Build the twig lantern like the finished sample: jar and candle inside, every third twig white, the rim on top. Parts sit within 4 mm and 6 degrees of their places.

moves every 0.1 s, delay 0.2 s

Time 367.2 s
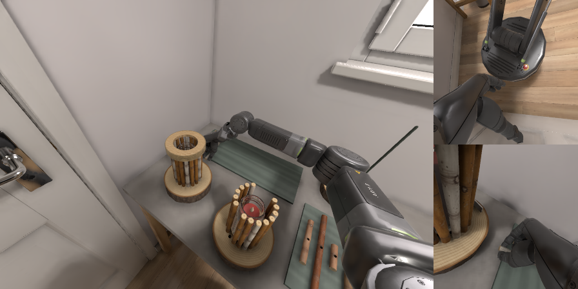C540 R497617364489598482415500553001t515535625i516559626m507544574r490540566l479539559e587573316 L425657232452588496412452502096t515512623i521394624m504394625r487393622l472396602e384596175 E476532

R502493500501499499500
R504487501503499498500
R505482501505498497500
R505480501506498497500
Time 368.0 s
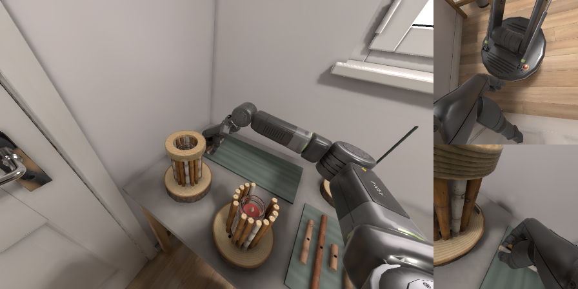C540 R500608366495599491413500550001t515535625i516559626m507544573r490541564l479539558e588569317 L425657232452588496412452502096t515512623i521394624m504394625r487393622l472396602e384596175 E476532

R506483504508498496500
R506484504508498496500
R506484505508498495500
R505486505509498495500
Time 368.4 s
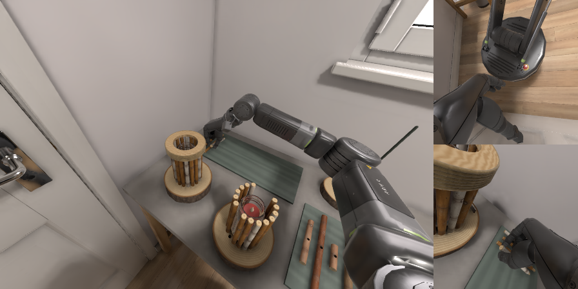C540 R502601368501600502412500547001t515535625i516559626m507544573r490541564l479539558e589565317 L425657232452588496412452502096t515512623i521394624m504394625r487393622l472396602e384596175 E476532

R505486505509498495500
R506488505509498495500
R505488505510499495500
R505489505511499495500
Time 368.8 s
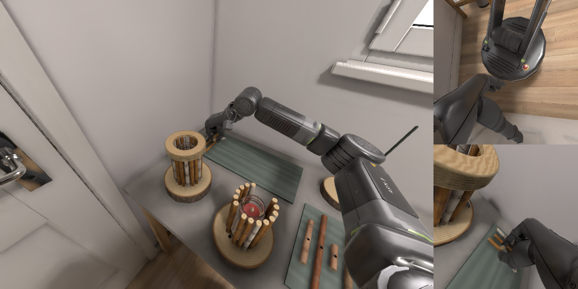C540 R505596371508599514411501545001t515535625i516559626m507544573r490541564l479539558e589563317 L425657232452588496412452502096t515512623i521394624m504394625r487393622l472396602e384596175 E476532

R505490505511499495500
R505490504511498495500
R505491504511498494500
R504492504512499494500e503494499
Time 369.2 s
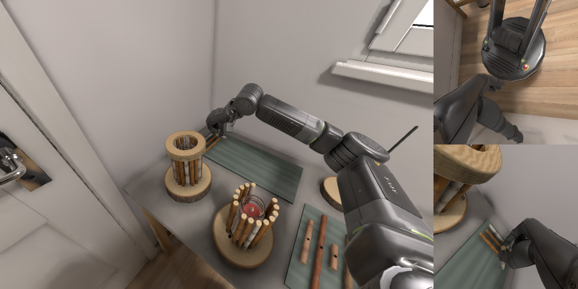C540 R507592374514595529410500543001t515535625i516559626m507544573r490541564l479539558e590561317 L425657232452588496412452502096t515512623i521394624m504394625r487393622l472396602e384596175 E476532

R504493504512499494500
R503494504513499494500
R503494503514499494500
R503495503514499494500
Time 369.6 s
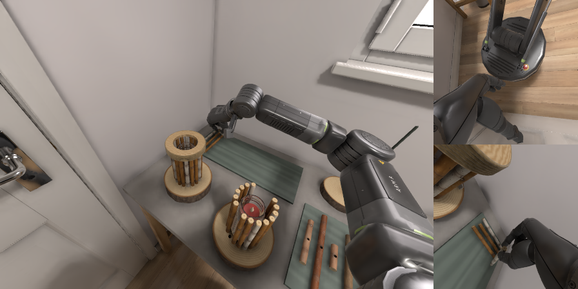C540 R509589376520588543409501542001t515535625i516559626m507544573r490541564l479539558e591559316 L425657232452588496412452502096t515512623i521394624m504394625r487393622l472396602e384596175 E476532

R503496503514499494500
R503497502514499494500
R503498502514499494500
R502498501509500496500
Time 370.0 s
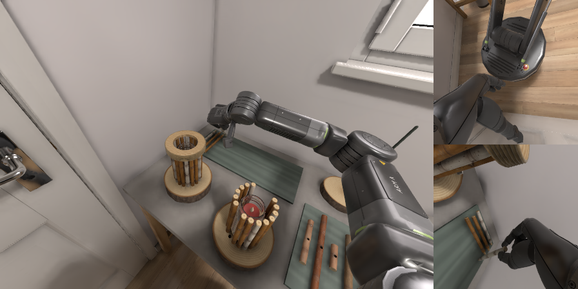C540 R510587378526576559409500541001t515535625i516559626m507544573r490541564l479539558e592560316 L425657232452588496412452502096t515512623i521394624m504394625r487393622l472396602e384596175 E476532

R500498500504500498500
hold
R500499499
hold
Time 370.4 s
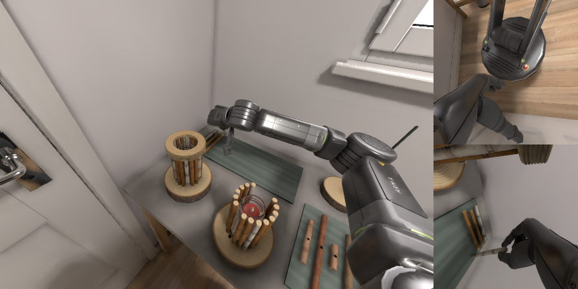C540 R510587379530568567408500540001t515535625i516559626m507544573r490541564l479539558e592561316 L425657232452588496412452502096t515512623i521394624m504394625r487393622l472396602e384596175 E476532

Rt502507498i501494498m500500498r500500499l500500499
Rt502511496i502490496m500500497r500500497l500500498
R504494498497498500500t502512496i502488496
R509484494493495501500t501512496m500500497r500500497l501501498
R514475488490492503500m500500497r499500497l501501498
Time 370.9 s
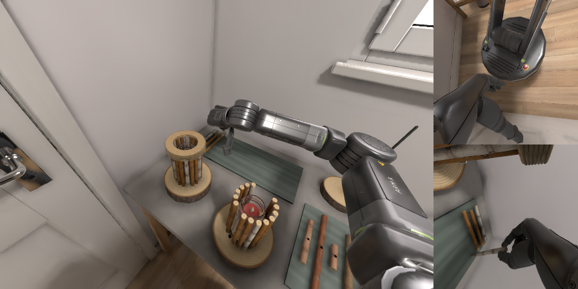C540 R511586379529569566408501539000t516536624i516558625m507544570r491541562l479539556e593560315 L425657232452588496412452502096t515512623i521394624m504394625r487393622l472396602e384596175 E476532

R516473480488490503500m500500497l501501498
R518476472488489503500m500500497r500501497l500500498
R518481464488490503500
R519484459488490503500m500500497r500501498l500500498
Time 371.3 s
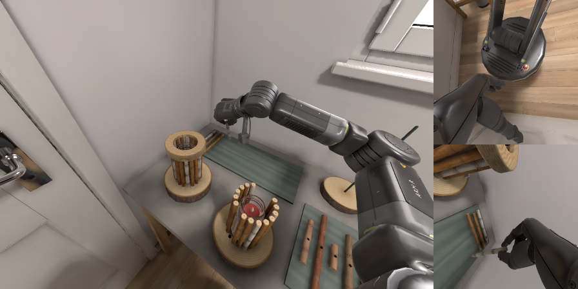C540 R516577372519579558404503527000t516536624i516558625m507544567r490541559l479540554e601556311 L425657232452588496412452502096t515512623i521394624m504394625r487393622l472396602e384596175 E476532

R519486457487490502500
R519486457487490502500e522492479
R518487459487490502500m500501498r500501499l500501499
R517488459487490502500
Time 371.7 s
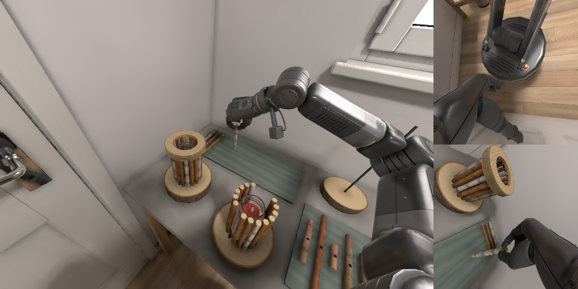C540 R524572355508588546401503513000t515536624i516558625m507544564r490542557l479540552e610553303 L425657232452588496412452502096t515512623i521394624m504394625r487393622l472396602e384596175 E476532

R516490460487490502500
R516491460487490503500
R515492461487490502500
R514495460489488502500
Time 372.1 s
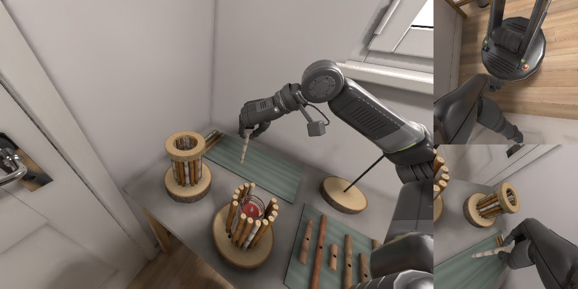C540 R530568338500595531400500499000t515536624i516558625m507545563r490542556l478541551e617552295 L425658232452588496412452502096t515512623i521394624m504394625r487393622l472396602e384596175 E476532

R511498461492486501500
R510501462495484500500
R508502463497481499500
R507504463498480499500
